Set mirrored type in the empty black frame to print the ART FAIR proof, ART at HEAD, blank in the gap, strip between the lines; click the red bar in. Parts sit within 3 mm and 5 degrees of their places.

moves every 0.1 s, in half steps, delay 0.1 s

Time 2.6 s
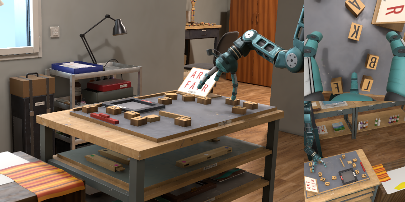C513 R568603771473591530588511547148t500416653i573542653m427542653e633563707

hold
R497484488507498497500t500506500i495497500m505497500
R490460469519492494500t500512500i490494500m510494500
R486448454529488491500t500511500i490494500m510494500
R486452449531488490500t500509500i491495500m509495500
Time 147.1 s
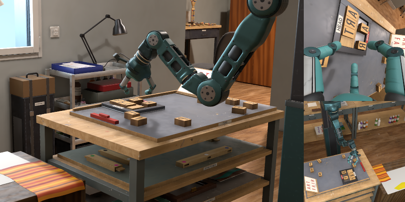C513 R486595720493572569582466545069t500457653i537521653m463521653e550586663

R505508443500462500500
R504508441500460500500
R502510442500460500500
R503512444499462498500
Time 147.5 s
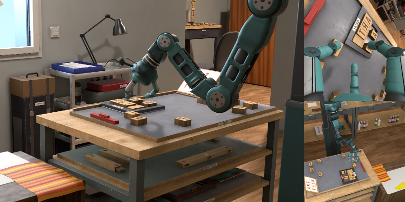C513 R486596707474572564566465566069t500457653i537521653m463521653e558590658

R503514444497462499500
R503516444498462501500
R504520446500462500500
R503526444500462500500
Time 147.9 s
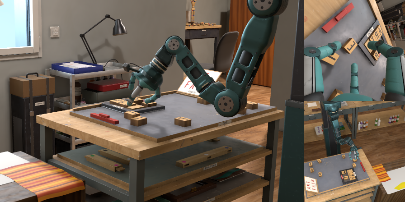C513 R486600695457572554546465582069t500457653i537521653m463521653e564592655

R503526453500466500500
R502524466500476500500
R501514482500486500500
R498506492
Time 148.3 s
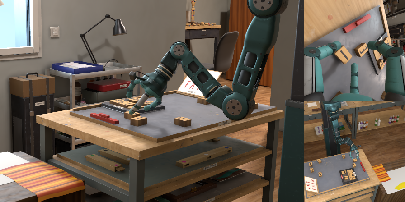C513 R487605686447572545528465589069t500457653i537521653m463521653e570594651

hold
hold
R501502502
R502514510
R505526515498502501500
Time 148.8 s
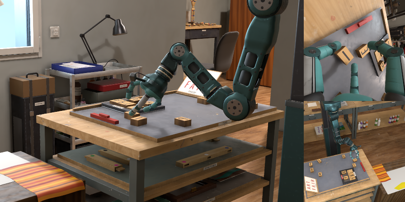C513 R487605686446572544527465590069t500457653i537521653m463521653e571594651

R505530515
R503526512
R501522506
R501520502
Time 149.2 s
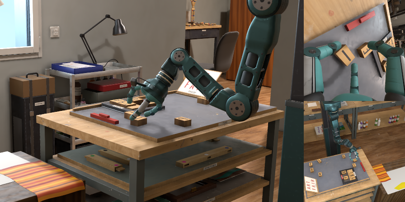C513 R487610689446572544527466590069t500457653i537521653m463521653e573595650

R502514499
hold
R500500500
hold
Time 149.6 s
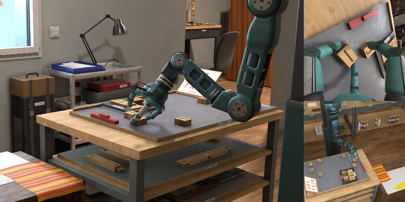C513 R488613689446572544528466590069t500457653i537521653m463521653e574595650

hold
hold
Rt500508500m507496500
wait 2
Rm503498500
Rt500503499m505497500
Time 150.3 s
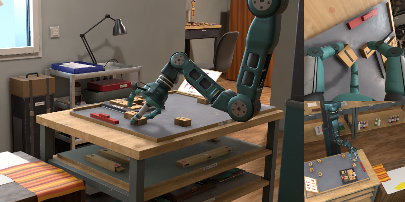C513 R487613689446572544527466590061t500464653i537521653m467519653e574595650

Rt500505498m507496498
Rt500506498m509495498
Rt500506498m510494497
Rt500507498m510494497
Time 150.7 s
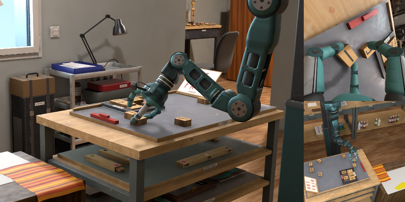C513 R487613689446572544527466590060t500464652i537521653m469518653e574595650

Rt500508498m511494496
hold
hold
R500484500
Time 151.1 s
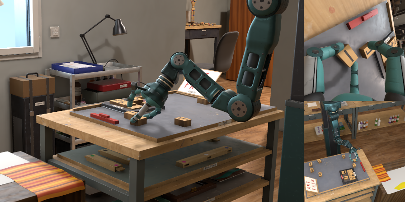C513 R487613689446572544527466590059t500464652i537521653m469518652e574595650

R502466505
R521450526500504500500
R539448552499508498500
R543456579500510500500
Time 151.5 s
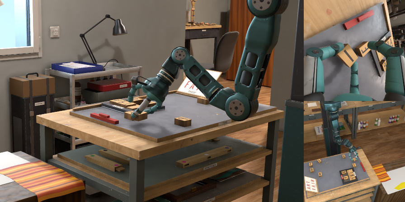C513 R489607691447572544528466590059t500464652i537521653m469518652e572595651

R531472596500510500500
R514486603500508500500
R501494607502508499500
R492500607502508499500
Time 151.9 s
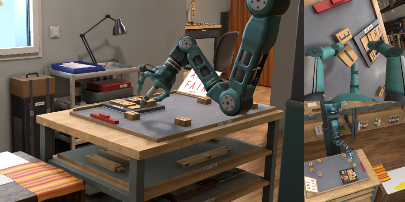C513 R495601709449572547534466588059t500464652i537521653m469518652e568592660

R487502607500508500500
R486506605500506500500
R485508606500506500500
R484512604
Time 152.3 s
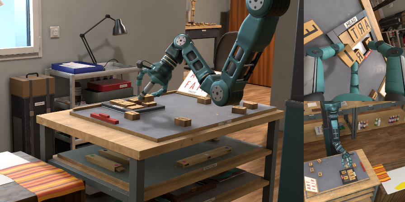C513 R493601732452572549538466586059t500464652i537521653m469518652e562587673

R484512600502504499500
R487514578502504499500
R491510552
R496506524
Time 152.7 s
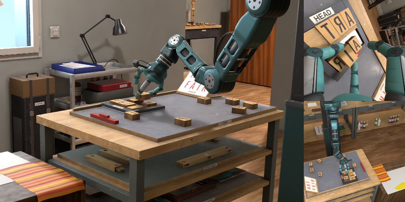C513 R490604751454573551540466585059t500464652i537521653m469518652e558579685

R499502507
hold
hold
R502510499501502502500
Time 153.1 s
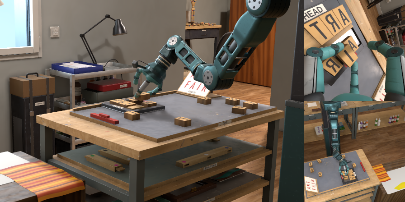C513 R490605755454572551540466585059t500464652i537521653m469518652e557578687

R502520499499502503500
R502524499
R500522500
R500522500
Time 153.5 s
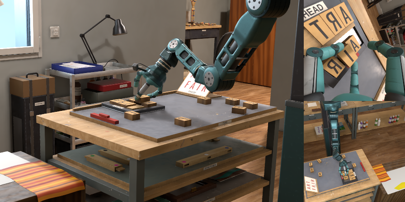C513 R490609755453572551542467585059t500464652i537521653m469518652e558579686

R503520501
R501514502
R500508500
hold
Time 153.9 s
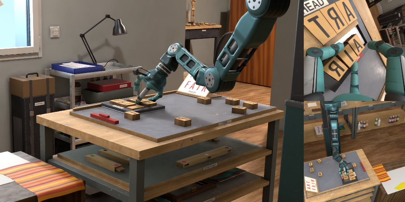C513 R490612755453572551542467585059t500464652i537521653m470518652e559579686

Rt500502500m500500501
R500504500t500503500
Rt500505499
Rt500508499m500500501
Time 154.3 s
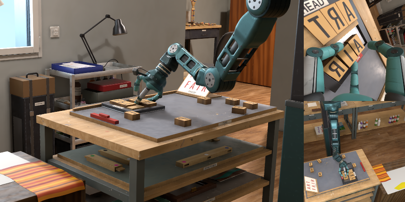C513 R490612755453572552542466584060t500463653i537521653m470518652e558579686

Rt500498499m495503501
Rt500492499m493504501
Rt500487499m490506500
Rt500486499m487507500
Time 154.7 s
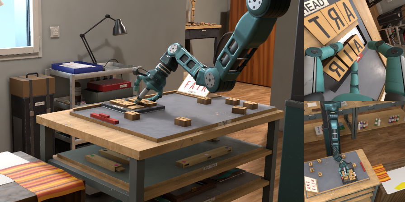C513 R490612755453572552542466584062t500460653i537521653m469518653e558579686

Rt500487500m486508500
Rt500489501m487508501
Rt500493503m490506502
Rt500495503m493504504
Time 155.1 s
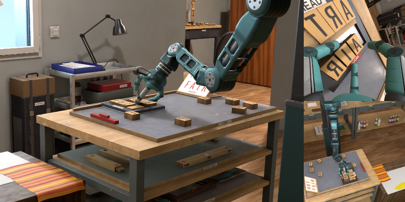C513 R490611756454572552542466584071t500453652i537521653m463521651e558579686

Rm497502504
Rm500500504
Rm503498503
Rt500494501m505497500
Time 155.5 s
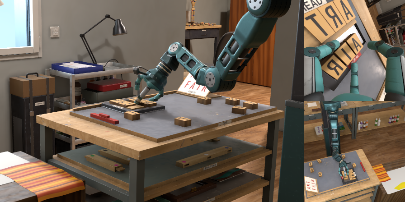C513 R491611755454572553542465584071t500453654i537521653m464521655e558579686

Rm506497498
R496508495t500495501m503498497
R497494497t500497500m499501500
R497478497t500498500m496503502
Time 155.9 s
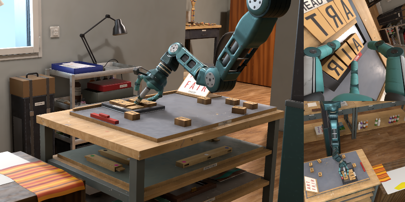C513 R491611755454572552542466584065t500455655i537521653m470517653e559579686

R497464497t500497500i501501500m495503502
R505462498500502500500t500499499m496502500
R541460494500516500500t500502499i500500499m495503499
R579458490500530500500t500504498m496502498
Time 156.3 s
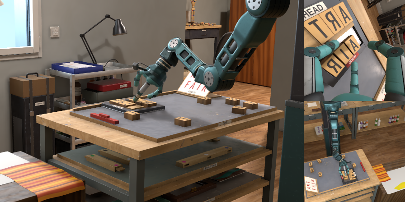C513 R490606755454572551542467584071t500452654i538522653m465520655e558579687

R603466484500538500500t500504499m498501498
R607476484502540499500t500503499
R607486484502542499500
R605492485500542500500
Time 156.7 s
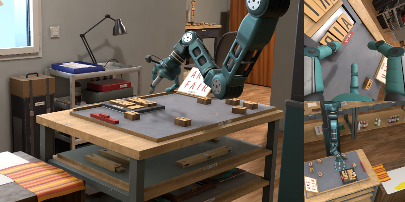C513 R509599752467572561561466572070t500456653i537521652m462522653e566585680

R605496485499540498500
R606496487499540498500
R606498487500540500500
R605502485500540500500m501500500
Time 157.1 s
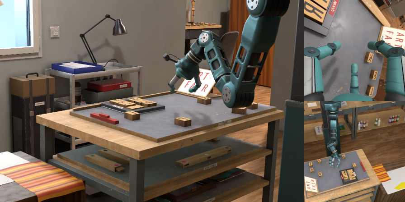C513 R532597750486572568579466552070t500457652i537521652m462522653e574590671

R607506484501542497500
R603508486501542497500
R604510488499540498500
R604514488500540500500
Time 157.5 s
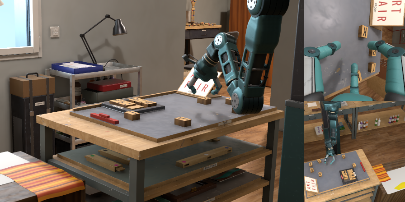C513 R555598747507572569590466527069t500457652i537521652m463521653e580593663

R606520487500540500500
R602524487501540497500
R578524488501530497500
R551520492501520497500
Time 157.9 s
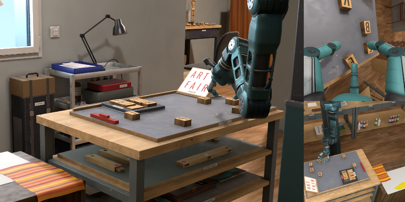C513 R577602744526572564594466500069t500457652i537521652m463521653e584595655

R525514497500510500500
R507506501500504500500
hold
hold
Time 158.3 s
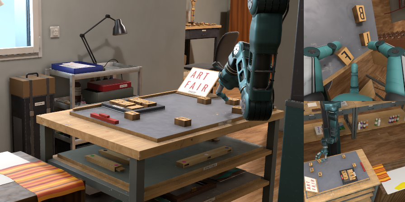C513 R584605743532572562594466492069t500457652i537521652m463521653e585596652

R510512498
R520524495499500498500
R522530494
R514526498
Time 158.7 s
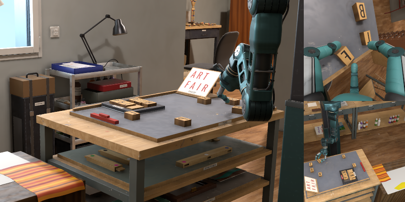C513 R586607742532572561593465492069t500457652i537521652m463521653e585596650

R506524499
R500520500
R500512500
hold
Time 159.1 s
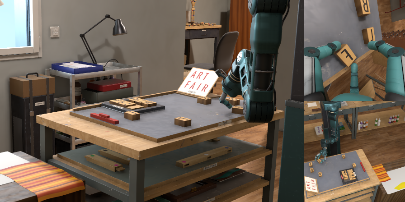C513 R588612742533572561593465492069t500457652i537521652m463521653e586596647

hold
hold
Rt500508500m507496500
hold
hold
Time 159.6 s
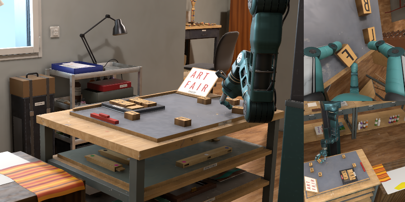C513 R588613742533572561593465492064t500461652i537521652m466520653e586596647

Rt500503500m503498500
Rt500504499m505497499
Rt500506500m507496499
Rt500507499m508495498
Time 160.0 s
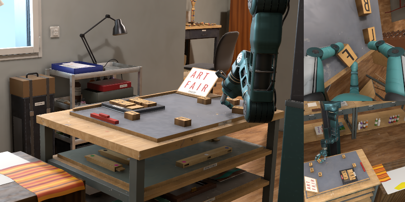C513 R588613742533572561593465492061t500464653i537521652m468518653e586596647

Rt500507499m509495498
Rt500507498m510494497
Rt500508497m511493496
hold
hold
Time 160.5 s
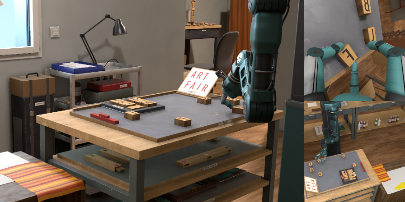C513 R588613742533572561593465492059t500465653i537521652m469518653e586596647

R500484500
R495468502500498500500
R463454510500488500500
R429450517500478500500
